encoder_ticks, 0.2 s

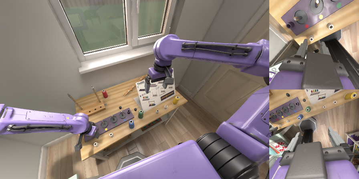R joints 157 56 44 122 -22 -104 84, 390 -231 429, 0 0 -100, 0 -100 0, 94. L joints 128 26 24 129 -75 -40 59, 358 178 146, 0 0 -100, -52 -86 0, 46. Torso joints 830. Base. Camera 124 -25 782, 62 -20 -76, -31 -95 0
3835,2684,2550,3440,1795,859,3001,94,3509,2342,2319,3519,1196,1594,2720,46,830,0,0,2048

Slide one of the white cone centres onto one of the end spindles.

3833,2683,2551,3438,1794,860,3000,94,3429,2325,2269,3509,1014,1659,2870,46,830,0,0,2048
